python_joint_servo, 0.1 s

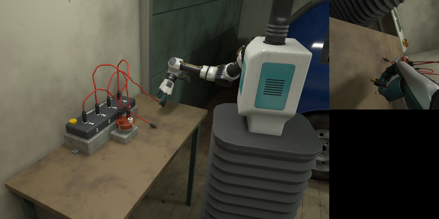R joints 18 49 74 90 -88 -117, 450 -454 892, 43 6 -90, -14 99 0, 9, tips 15 32 124, 24 58 125, 7 53 125, -10 41 57, -21 41 52. Torso joints 409. Base. Camera 182 881 1567, 16 -87 -47, -98 -20 3
arm.servo_j([0.317, 0.860, 1.284, 1.570, -1.538, -2.049])
arm.gripper.move(0.009)
arm.move_thumb(0.015, 0.032, 0.124)
arm.move_index(0.024, 0.058, 0.125)
arm.move_middle(0.007, 0.053, 0.125)
arm.move_ring(-0.010, 0.041, 0.057)
arm.move_little(-0.021, 0.041, 0.052)
torso.move(0.409)
base.move(0.000, 0.000, 0.000)

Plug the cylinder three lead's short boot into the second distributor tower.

arm.servo_j([0.116, 0.989, 1.540, 1.773, -1.276, -1.980])
arm.gripper.move(0.000)
arm.move_thumb(0.018, 0.062, 0.112)
arm.move_index(0.021, 0.043, 0.119)
arm.move_middle(0.005, 0.038, 0.117)
arm.move_ring(-0.010, 0.043, 0.056)
arm.move_little(-0.021, 0.042, 0.051)
